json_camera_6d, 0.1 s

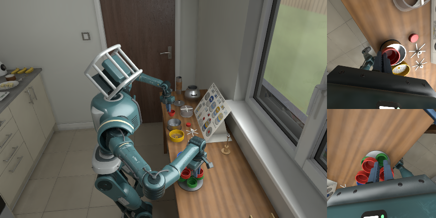R 171 333 1169, 6 82 56, -65 46 -61, 13. L 41 11 1755, 12 88 46, 81 18 -56, 3. Base. Camera 1057, -3 -85 -53
{"right": {"position": [0.171, 0.333, 1.169], "rotation": [0.761, 0.330, -0.559, -0.647, 0.462, -0.607], "gripper": 0.013}, "left": {"position": [0.041, 0.011, 1.755], "rotation": [0.574, -0.445, 0.688, 0.809, 0.180, -0.559], "gripper": 0.003}, "base": [0.000, 0.000, 0.000]}

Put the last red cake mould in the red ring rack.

{"right": {"position": [0.219, 0.338, 1.156], "rotation": [0.761, 0.327, -0.561, -0.649, 0.425, -0.632], "gripper": 0.013}, "left": {"position": [0.045, 0.024, 1.697], "rotation": [0.588, -0.439, 0.679, 0.799, 0.188, -0.571], "gripper": 0.000}, "base": [0.000, 0.000, 0.000]}
